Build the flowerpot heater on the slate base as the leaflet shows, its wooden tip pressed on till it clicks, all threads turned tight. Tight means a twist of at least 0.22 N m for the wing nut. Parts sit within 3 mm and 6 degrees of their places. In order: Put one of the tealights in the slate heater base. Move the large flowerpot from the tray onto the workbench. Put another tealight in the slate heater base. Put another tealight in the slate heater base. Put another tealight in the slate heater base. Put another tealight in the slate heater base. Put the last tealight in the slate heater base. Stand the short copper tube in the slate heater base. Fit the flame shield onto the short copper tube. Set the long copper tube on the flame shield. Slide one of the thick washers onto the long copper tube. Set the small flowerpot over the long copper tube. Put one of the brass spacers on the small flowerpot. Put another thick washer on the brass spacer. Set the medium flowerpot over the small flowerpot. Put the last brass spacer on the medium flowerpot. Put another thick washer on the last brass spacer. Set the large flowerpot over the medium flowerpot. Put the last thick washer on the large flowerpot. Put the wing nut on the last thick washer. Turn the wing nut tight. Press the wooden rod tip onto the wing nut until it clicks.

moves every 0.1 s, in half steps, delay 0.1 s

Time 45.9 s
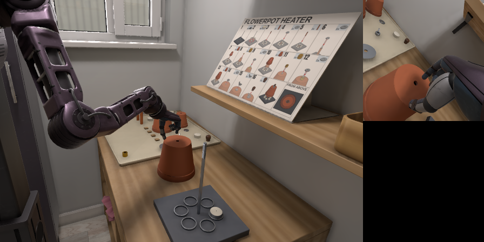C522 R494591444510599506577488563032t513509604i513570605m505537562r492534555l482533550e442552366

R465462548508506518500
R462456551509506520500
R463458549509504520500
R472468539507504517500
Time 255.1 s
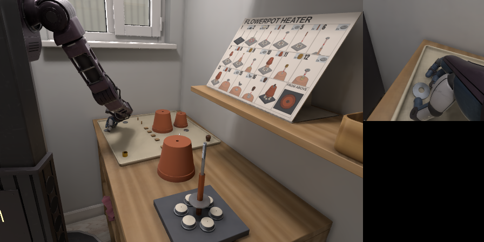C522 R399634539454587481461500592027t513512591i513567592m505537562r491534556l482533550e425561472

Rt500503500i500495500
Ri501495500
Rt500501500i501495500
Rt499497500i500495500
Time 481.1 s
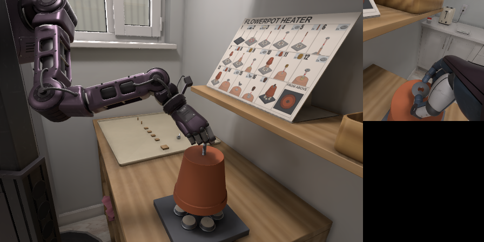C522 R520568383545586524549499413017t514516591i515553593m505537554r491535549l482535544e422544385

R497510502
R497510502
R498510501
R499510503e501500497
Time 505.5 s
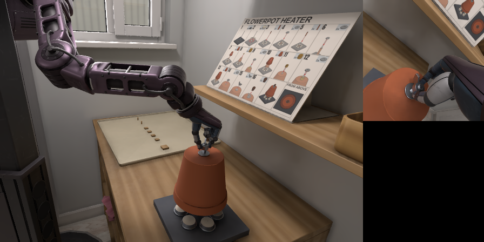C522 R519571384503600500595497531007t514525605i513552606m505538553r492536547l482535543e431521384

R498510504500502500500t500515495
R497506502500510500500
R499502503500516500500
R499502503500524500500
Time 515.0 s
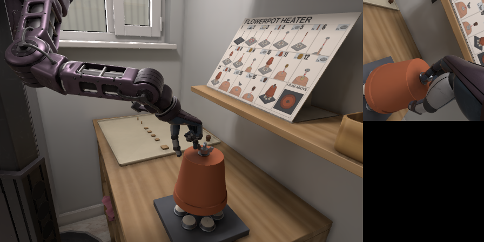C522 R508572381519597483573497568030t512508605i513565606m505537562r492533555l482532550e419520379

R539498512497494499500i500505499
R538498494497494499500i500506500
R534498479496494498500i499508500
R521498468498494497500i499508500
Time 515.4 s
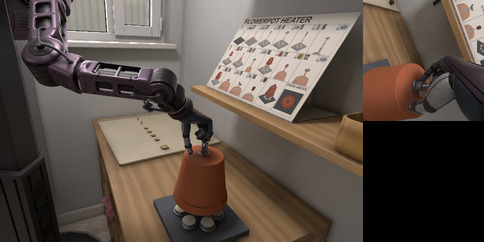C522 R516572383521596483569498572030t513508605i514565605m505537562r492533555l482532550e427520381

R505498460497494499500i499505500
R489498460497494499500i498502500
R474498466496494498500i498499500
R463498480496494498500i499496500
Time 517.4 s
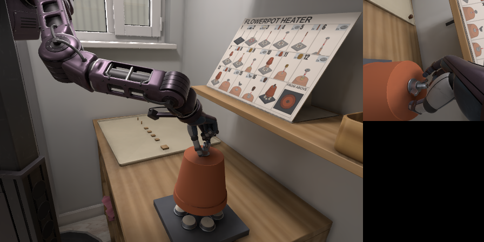C522 R519572384530594486541500591035t512508605i513575605m505537562r492533555l482532550e435517383

hold
Ri500497500
hold
R499498503
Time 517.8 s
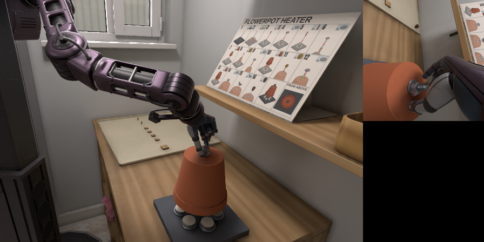C522 R519572384533594489531500595034t512508605i512571605m505537562r492533555l482532550e438516384

hold
hold
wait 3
R498496504t500510500i500490500
R498496504500498500500t500511499i501489499r500500499
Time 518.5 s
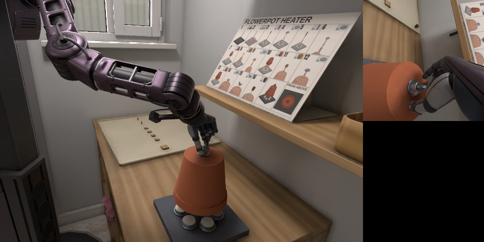C522 R519572384533594489531500595033t513508605i512570606m505537562r492533555l482532550e438516384

Rt500502500i500497500r499500500
R498498504500502500500t500503500i500498500
R498498504501508502500t501515497i502483496m500500499r500500499l500501499
R499498503501516506500t500503500i500498500m500500501r500501500l500501500
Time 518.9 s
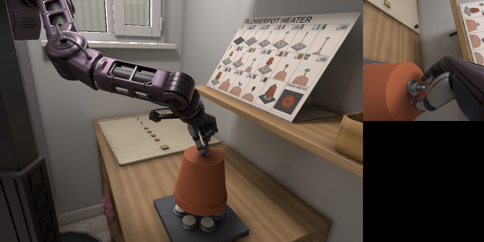C522 R519572384532594489531500595020t513516604i513562605m505537562r491533555l482532550e438516383

R499498503502526508500m500500501
R499498503505532509500t501494501i499508501r500500501l500500501
R500498504508536509500i499505501
R500498504506538510500t503497500
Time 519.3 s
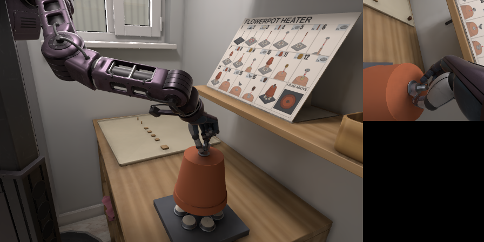C522 R519572384524596487549500587018t510518604i513560605m505537563r492534555l482533550e436517383

R500498504505538509500
R499498503507536508500i499502500
R499498503508536507500t505500501
R499498503508536507500t505501501
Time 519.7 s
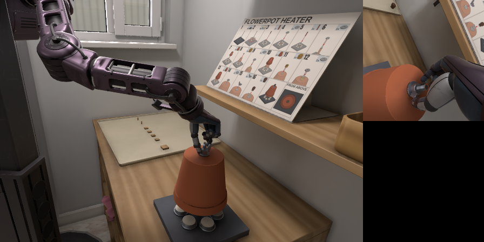C522 R519572384514598486570500571021t510515604i513562606m505537563r492534556l482533550e434517382

R499498503508538507500
R499498503508538507500t506502500i499501500
R499498503510538506500t506502500
R499500503512536505500t507503499i498500499
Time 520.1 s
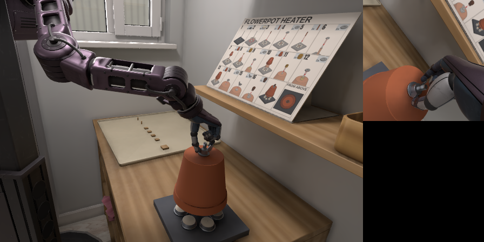C522 R519572384505599490586501550021t510516605i513562606m505537563r492534556l482533550e432517381

R499498503511538503500
R499498503511538503500e496514509
R499498503511538503500t506504500i500498500
R499498503511538503500t504514498i502488498m500500498r500500498l500500499
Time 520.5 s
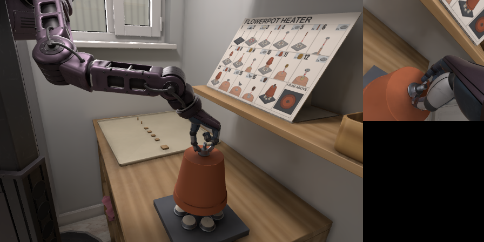C522 R519572384501600497597500526021t511516604i512562605m505537563r492534556l482533550e431519382

R499498503510538501500t504525493i503477493m500500497l500500498
R499498503512536500500t506530490i503472490r500500497l501500498
R497498502512538500500t507519494i502479493m500500497l501500498
R493498499512538500500t506505499i502487496r500500498l501500498
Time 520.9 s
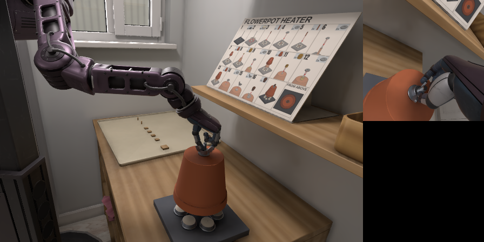C522 R520572385500600506600500500006t507529602i512558605m506537560r492534553l482533548e430522384

R493498499511538499500t507500501i502491498m500500497r500500498
R493498499511538499500t507497502i500494499r500500498l500500498
R494498501511538499500t506494502i499499500m500500497r500500498
R494498501511538496500t507492502i499501500r500501498l500500498
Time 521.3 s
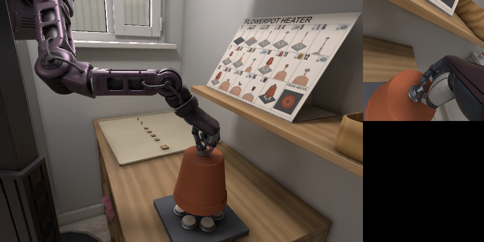C522 R520572384504599513596500473004t506530602i515556605m506537556r492534551l482533546e428526387

R493498499511538496500t507491502i498502500m500500499r500501499l500501499
R492500502511538496500i498503500m500500501r500501500l500501500
R492500502509538495500t507495502i498499500m500500503r500500502l500500502
R492500502508538493500t506494502m500500503
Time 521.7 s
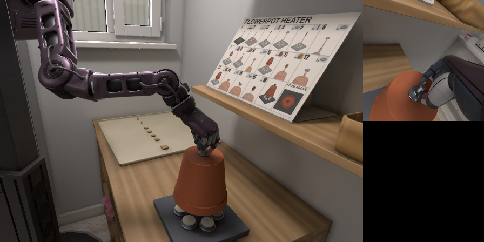C522 R520572384511597519586500449005t506529601i514557605m506537556r492534550l482534545e426531391

R495500503509538492500t506494503i499499500m500500503r500500502l500499502
R493500504509536492500r500500502
R493500504508536493500t507491503i499502500m500500502l501500501
R495500503508536493500t506490502i498503500l501500501
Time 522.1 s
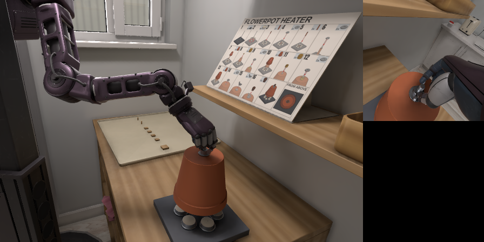C522 R519572384522595521570500428005t506529602i514557605m506537559r492534552l482533547e425536397

R496500505504524495500r500500501
Ri498503500m500500501l500500501
hold
Rr500500501
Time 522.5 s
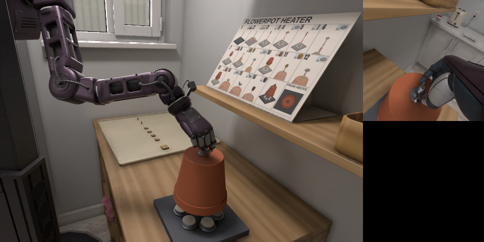C522 R520572384527594520560500420006t505528602i515557605m505537561r492534554l482533549e426539402

hold
R497498502500500500500
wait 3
R493500504498496501500t508491503
R493500504498490504500t508488503i498506501m500500501l500500501
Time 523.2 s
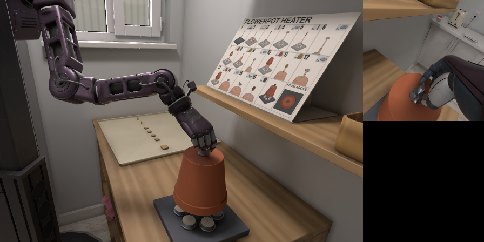C522 R520572384527594520560500420007t504527602i515557605m505537561r492534554l482533549e426538402

R491502505497482506500t508484503i498510501r500500501
R493500504497474506500t507482502i498511500m500500501
R493496504494472506500t507482502i498511500
R497486502492472507500t506489500i498508499
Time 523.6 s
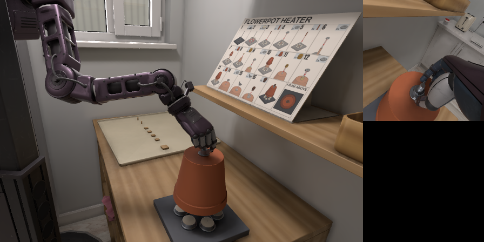C522 R519572384522595521570500428021t508517604i514563606m505537562r492534555l482533550e425537398

R498464501492474507500t503495500
R499446503492478507500t500501500i499501500
R498446504494482506500i500498500
R498458504495486503500
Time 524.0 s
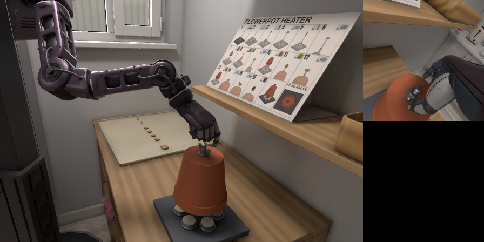C522 R519565384514597519582500442034t514507604i512571605m505537562r492534555l482533550e426532392

R499478503497492502500i501498500
R499492503
hold
hold
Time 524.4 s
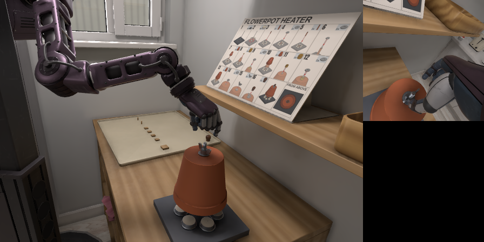C522 R519560384511598518585500448030t513510604i513569605m505537562r492534555l482533550e427529389

Ri500501500m500500501
Rt499495501i501506501m499501510
Rt499488501i504511501m498511529
Rt500483499i505517499m499537539
Rt500485498i505512499m501548530
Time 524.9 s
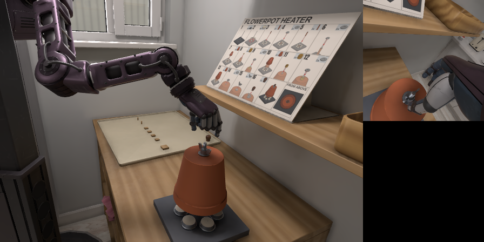C522 R519560384511598518585500448040t512504605i514575606m505538575r492534555l482533550e427529389

Ri504509498m502535512
Rt500496499m501521501
Rm500509500
hold
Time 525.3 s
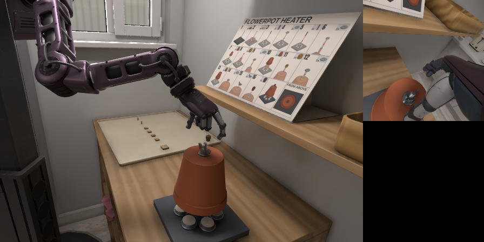C522 R519560384511598518585500448081t512489603i520589604m505584605r492534555l482533550e427529389

R495496512500498500500t500512501i500484501m500488500
R491494526500494500500m500488500
R487492546503490501500t500514501i500486501m500489500
R483488567504486502500t500512500m500488500
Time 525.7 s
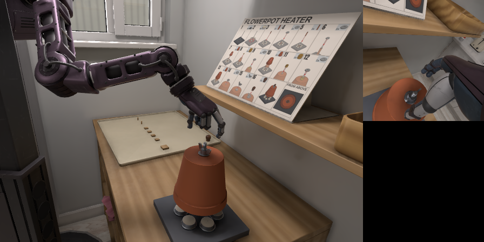C522 R518560386510598518586500449067t512498604i520576605m505579605r492534555l482533550e426529389

R481486584504484502500t500506500i500495500e498492492
R481486591504482502500t500505500i500496500m500495500e501478477
R478486595505480504500t500501500i500501500e506478478
R477484593505480504500t501513499i499496500m500494499r500500499e513480483
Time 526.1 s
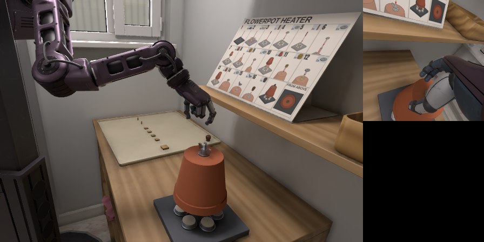C522 R515557402507598521591503459048t512508605i520569605m505568605r492534555l482533550e425528388

R479484592505480504500t500502500i500498500m500499500r500499500e518480487
R479486588505480504500t501514498i500491499m500493498r500500499l500500499e521482493
R482488574504484502500t500496500i501500500m500502500r500500501l500500501e521480493
R485490555504488502500i500502500l500500501e518480492
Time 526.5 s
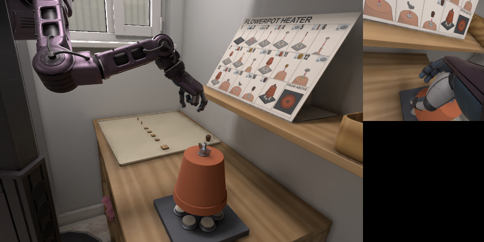C522 R510554421501597525596506472036t513516604i520565605m505565605r492534555l482533550e428524385

R489494534503492501500e514490497
Re506496499
R498498505
hold
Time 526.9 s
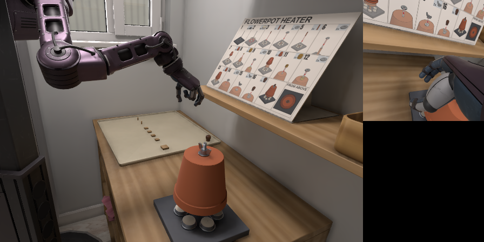C522 R508553428499597526597507478042t513512604i520567605m505567605r492534556l482533550e431522384

hold
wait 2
R497502502
R497508502e501510502
R498516504e503520501
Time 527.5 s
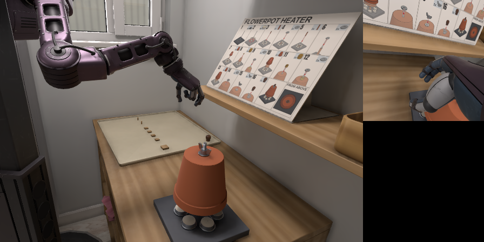C522 R509553429499596526597507478043t513512604i520567605m505567605r492534556l482533550e431522384

R499526503e503528501
R499534503e503536501
R497542502e501542502
R497550502e499548503
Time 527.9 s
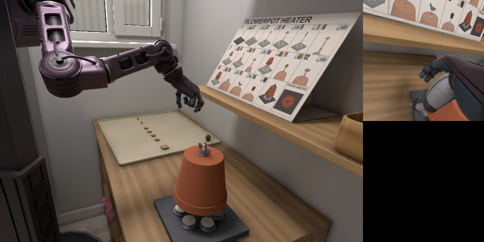C522 R509560429499596526597507478043t513512604i520567605m505567605r492534556l482533550e431527384

R497552502e499548503
R499550503e501546502
R499544503e503544501
R498546501e501546502
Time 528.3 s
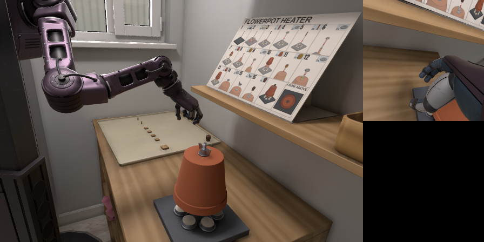C522 R509571429499596526597507478043t513512604i520567605m505567605r492534556l482533550e430537385

R497542502e502544499
R497544502e501544502
R499542503e503542501
R499540503e503542501
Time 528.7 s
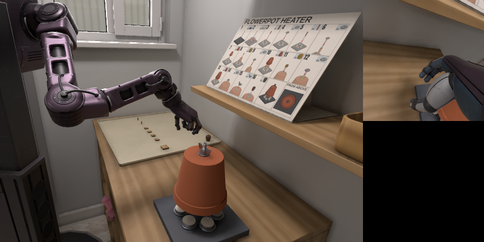C522 R508580429499596526597507478043t513512604i520567605m505567605r492534556l482533550e430547385

R498542501e503544501
R497544502e501544502
R497542502e501542502
R499538503e503540501
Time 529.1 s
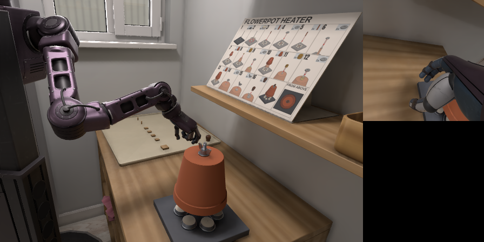C522 R508589429499596526597507478043t513512604i520567605m505567605r492534556l482533550e430556385

R499536503e504540500
R498540501e502542499
R498544501e500544500
R498544501e501544502
